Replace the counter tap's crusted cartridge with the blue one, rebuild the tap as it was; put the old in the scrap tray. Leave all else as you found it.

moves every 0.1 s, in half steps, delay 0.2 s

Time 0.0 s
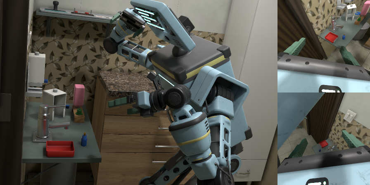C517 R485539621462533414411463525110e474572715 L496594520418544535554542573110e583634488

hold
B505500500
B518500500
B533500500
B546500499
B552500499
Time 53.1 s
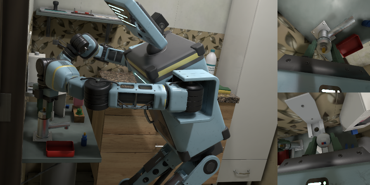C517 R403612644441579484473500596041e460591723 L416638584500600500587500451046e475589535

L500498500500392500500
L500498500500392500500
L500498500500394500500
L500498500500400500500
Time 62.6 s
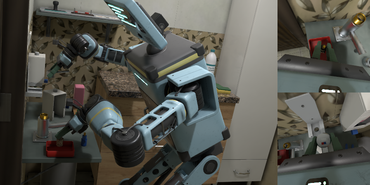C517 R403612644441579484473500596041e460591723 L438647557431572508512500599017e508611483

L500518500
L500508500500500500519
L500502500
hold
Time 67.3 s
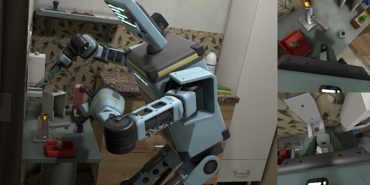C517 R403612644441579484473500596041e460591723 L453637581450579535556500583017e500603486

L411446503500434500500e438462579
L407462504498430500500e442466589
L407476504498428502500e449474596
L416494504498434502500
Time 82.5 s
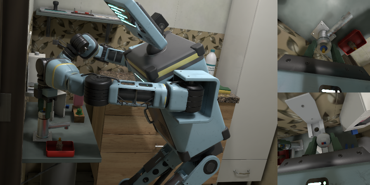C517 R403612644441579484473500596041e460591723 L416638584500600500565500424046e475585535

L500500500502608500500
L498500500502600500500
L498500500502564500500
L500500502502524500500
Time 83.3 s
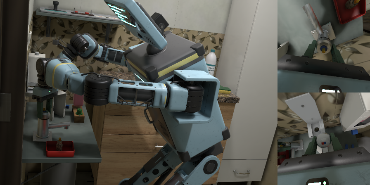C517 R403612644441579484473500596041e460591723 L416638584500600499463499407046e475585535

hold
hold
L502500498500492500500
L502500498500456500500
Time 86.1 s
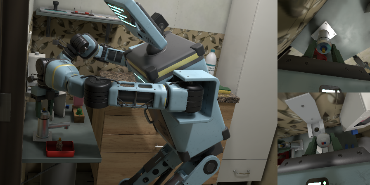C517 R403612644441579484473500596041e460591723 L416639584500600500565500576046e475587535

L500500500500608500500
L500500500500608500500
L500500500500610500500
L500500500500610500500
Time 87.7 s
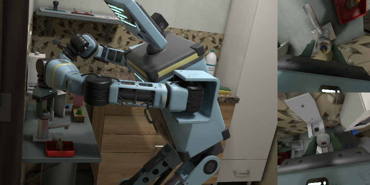C517 R403612644441579484473500596041e460591723 L416639584500600500462500407055e475585534

L500500500500414500500
L500500500500396500500
L500500500500392500500
L500500500500392500500
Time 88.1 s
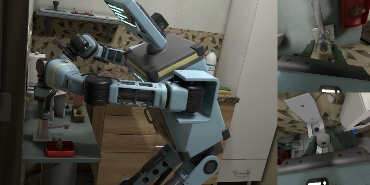C517 R403612644441579484473500596041e460591723 L416639584500600500494500400055e475585534

L500500500500392500500
L500500500500392500500
L500500500500390500500
L500500500500390500500
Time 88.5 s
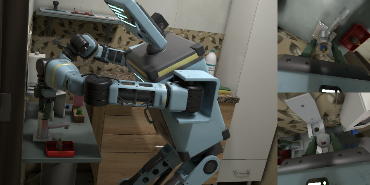C517 R403612644441579484473500596041e460591723 L416639584500600500568500426055e475586534

L500500500500392500500
L500500500500392500500
L500500500500392500500e500512502
L500500500500390500500
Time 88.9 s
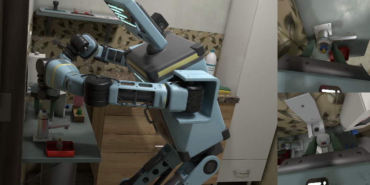C517 R403612644441579484473500596041e460591723 L416639584500600500600500499055e475586534

L500502500500398500500
L500500500500436500500
L500500500500478500500
hold
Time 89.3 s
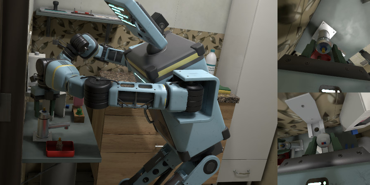C517 R403612644441579484473500596041e460591723 L416639584500600500571500570055e475588535

L500500500500500500482
hold
hold
hold
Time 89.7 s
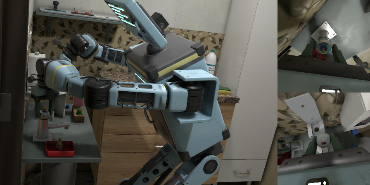C517 R403612644441579484473500596041e460591723 L416639584500600500564500577049e475588535

L500500500500508500500
L500500500500546500500
L500500500500586500500
L500500500500604500500
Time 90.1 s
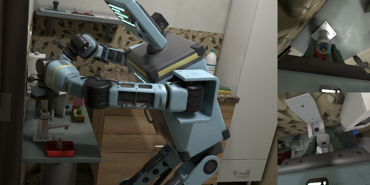C517 R403612644441579484473500596041e460591723 L416639584500600500565500576046e475588535

L500500500500608500500
L500500500500608500500
L500500500500610500500
L500500500500610500500
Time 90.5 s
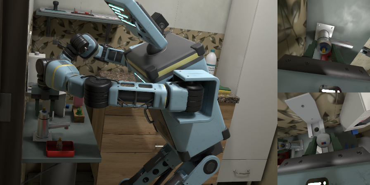C517 R403612644441579484473500596041e460591723 L416639584500600500599500516046e475587535

L500500500500610500500
L500500500500610500500
L500500500500608500500
L500500500502608500500
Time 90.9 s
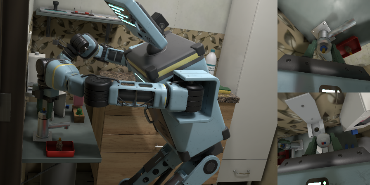C517 R403612644441579484473500596041e460591723 L416639584500600500579500439046e475586535

L500500500502608500500
L500500500502608500500
L500500500502602500500
L500500500502566500500
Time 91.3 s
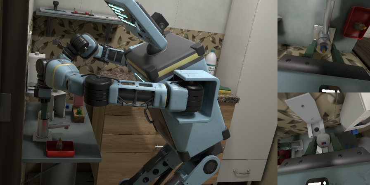C517 R403612644441579484473500596041e460591723 L416639584500600500510500401046e475586535

hold
hold
hold
L500500502502500500510
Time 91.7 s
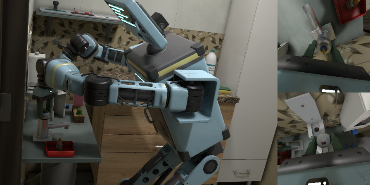C517 R403612644441579484473500596041e460591723 L416639584500600500462500407046e475585535

L500500502502500500509
L500500500
hold
L500500500500476500500
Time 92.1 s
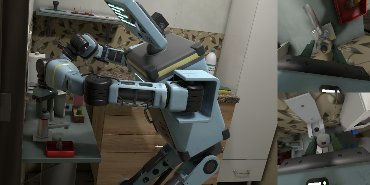C517 R403612644441579484473500596041e460591723 L416639584500600500462500407055e475585534

L500500500500432500500
L500500500500402500500
L500500500500394500500
L500500500500392500500
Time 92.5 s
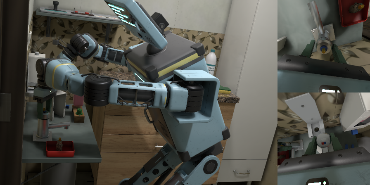C517 R403612644441579484473500596041e460591723 L416639584500600500484500401055e475585534

L500500500500390500500
L500500500500392498500
L500500500500392498500
L500500500500392500500
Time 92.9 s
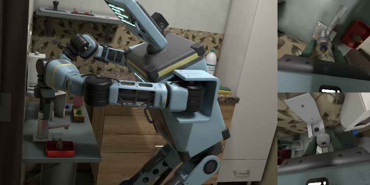C517 R403612644441579484473500596041e460591723 L416639584500600500561501420055e475586534

L500500500498390500500
L500500500500392500500
L500500502500392500500
L500500500500392500500
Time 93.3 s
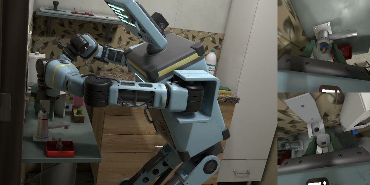C517 R403612644441579484473500596041e460591723 L416639584500600500599500489055e475586535

L500500500500390500500
L500500500500414500500
L500500500500458500500
hold
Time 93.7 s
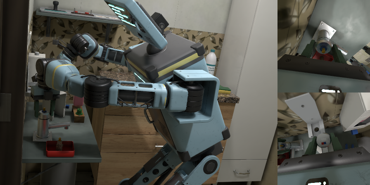C517 R403612644441579484473500596041e460591723 L416639584500600500577500564055e475587535

hold
L500500498500500500482
hold
L500500500
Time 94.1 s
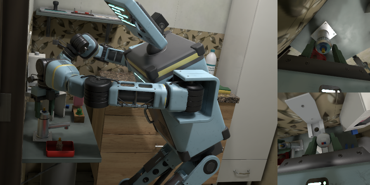C517 R403612644441579484473500596041e460591723 L416639584500600500564500577055e475587535

hold
L500500500500526500500
L500500500500568500500
L500500500500598500500
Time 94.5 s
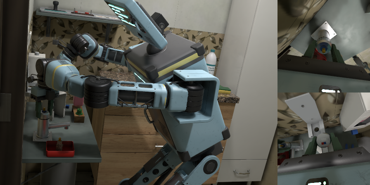C517 R403612644441579484473500596041e460591723 L416639584500600500563500577046e475587534

L500500500500608500500
L500500500500608500500
L500500500500608500500
L500500500500610500500
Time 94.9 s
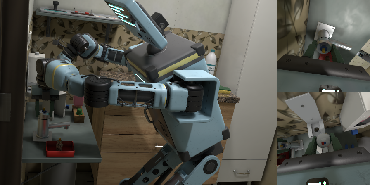C517 R403612644441579484473500596041e460591723 L416639584500600500597500525046e475586535

L500500500500610500500
L500500500500608500500
L500500500502608500500
L500500500502608500500
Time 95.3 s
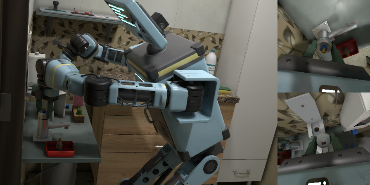C517 R403612644441579484473500596041e460591723 L416639584500600500585500447046e475586535

L500500500502608500500
L500500500502610502500
L500500500502610502500
L500500500502584500510
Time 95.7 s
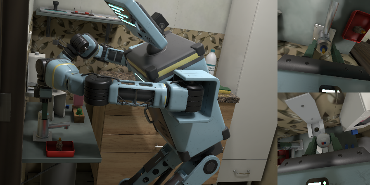C517 R403612644441579484473500596041e460591723 L416639584500600500520500402046e475585535

L500500502502540500509
hold
hold
L500500500500476500500
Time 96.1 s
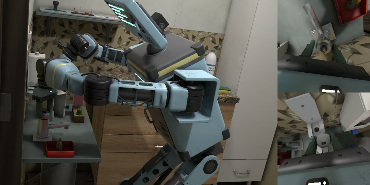C517 R403612644441579484473500596041e460591723 L416639584500600500463500407055e475585534

L500500500500434500500
L500500500500402500500
L500500500500392500500
L500500500500392498500
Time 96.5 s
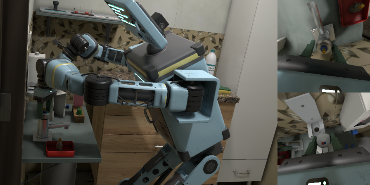C517 R403612644441579484473500596041e460591723 L416639584500600500484500401055e475585534

L500500500500390498500
L500500500500390500500
L500500500500392500500
L500500500500392500500e500510500
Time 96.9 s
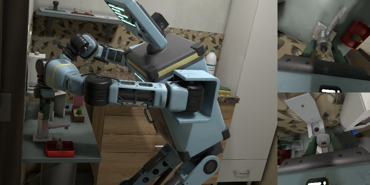C517 R403612644441579484473500596041e460591723 L416639584500600500560500420055e475585535

L500500500500390500500
L500502500500392500500
L500500498498392500500
L500500500498392498500
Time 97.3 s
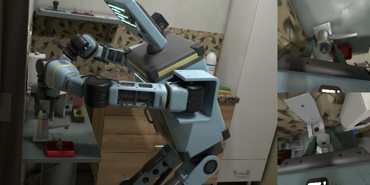C517 R403612644441579484473500596041e460591723 L416639584500600501599500489055e475587534

L500500500500390500500
L500500500500414500500
L500500500500460500500
L500500500500490500500
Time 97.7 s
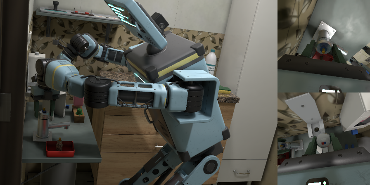C517 R403612644441579484473500596041e460591723 L416639584500600500577500564055e475587535

hold
L500500500500500500482
hold
hold
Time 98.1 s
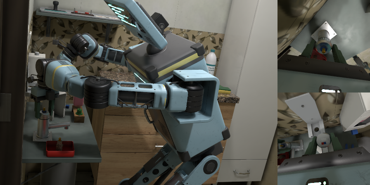C517 R403612644441579484473500596041e460591723 L416639584500600500564500577055e475588535

hold
L500500500500524500500
L500500500500568500500
L500500500500598500500
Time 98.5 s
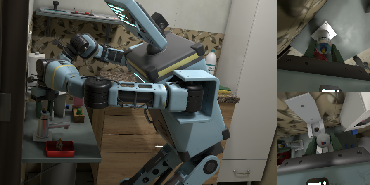C517 R403612644441579484473500596041e460591723 L416639584500600500565500576046e475588535

L500500500500606500500
L500500500500610500500
L500500500502610500500
L500500500502610500500
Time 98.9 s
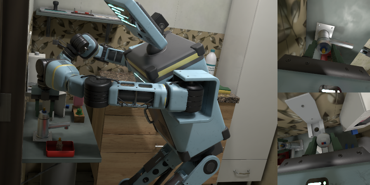C517 R403612644441579484473500596041e460591723 L416639584500600500599500516046e475587535

L500500500500608500500
L500500500502608500500
L500500500502610500500
L500500500500610500500
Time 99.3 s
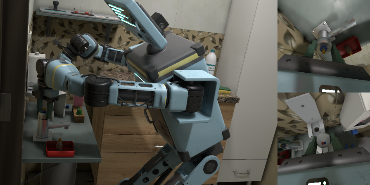C517 R403612644441579484473500596041e460591723 L416639584500600500579500439046e475586535

L500500500500608500500
L500500500502608500500
L498500500502610500500
L498500500502584500500
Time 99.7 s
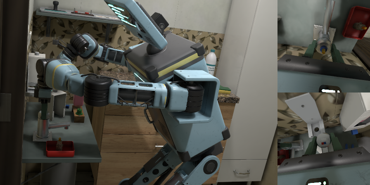C517 R403612644441579484473500596041e460591723 L416639584500600500510500401046e475586535

L498500500502542500500
hold
hold
L500500502502500500510
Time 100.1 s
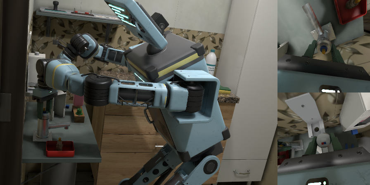C517 R403612644441579484473500596041e460591723 L416639584500600500462500407046e475585535

L500500502502500500509
L500500500
hold
L500500500500492500500
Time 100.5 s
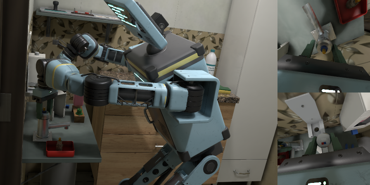C517 R403612644441579484473500596041e460591723 L416639584500600500462500408055e475585534

L500500500500454500500
L500500500500414500500
L500500500500396500500
L500500500500392500500
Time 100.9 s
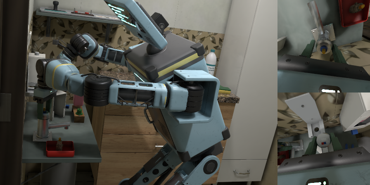C517 R403612644441579484473500596041e460591723 L416639584500600500484500401055e475585534

L500500500500392500500
L500500500500392498500
L500500500500392498500
L500500500500390500500
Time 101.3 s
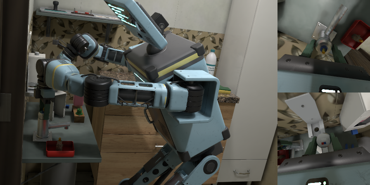C517 R403612644441579484473500596041e460591723 L416639584500600500560500420055e475586534

L500500500498390500500
L500500500500392500500
L500500500500392500500
L500500500500390500500
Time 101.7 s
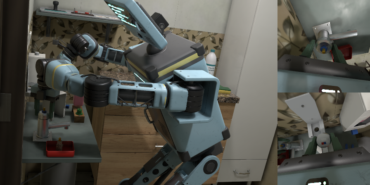C517 R403612644441579484473500596041e460591723 L416639584500600500599500488055e475586535

L500500500500390500500
L500500500500400500500e498508502
L500500500500436500500
L500500500500476500500
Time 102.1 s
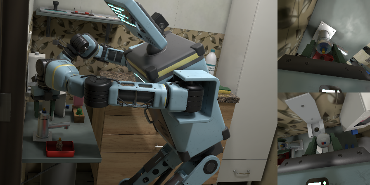C517 R403612644441579484473500596041e460591723 L416639584500600500577500563055e475587534

hold
L500500500500500500482
hold
hold
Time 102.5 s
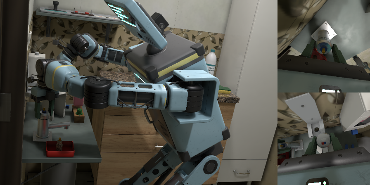C517 R403612644441579484473500596041e460591723 L416639584500600500564500577055e475588535

hold
L500500500500508500500
L500500500500542500500
L500500500500580500500
